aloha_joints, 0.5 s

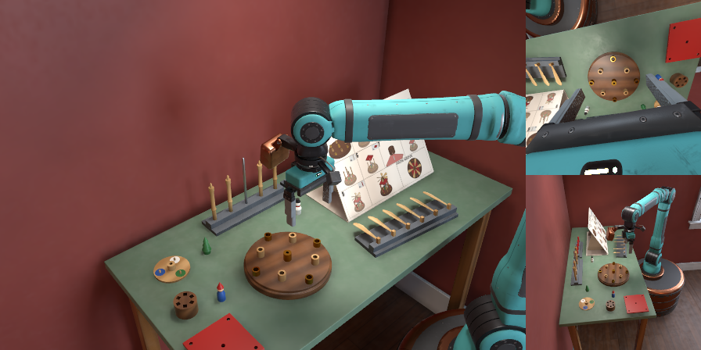R joints -45 -8 99 0 89 45, 424 359 264, 0 0 -100, 0 100 0, 110. Camera -178 1022 961, 63 -55 -56, -68 -74 -4
[-0.780, -0.145, 1.735, -0.001, 1.550, 0.780, 1.00]

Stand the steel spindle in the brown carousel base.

[-0.720, -0.112, 1.705, 0.000, 1.550, 0.772, 1.00]
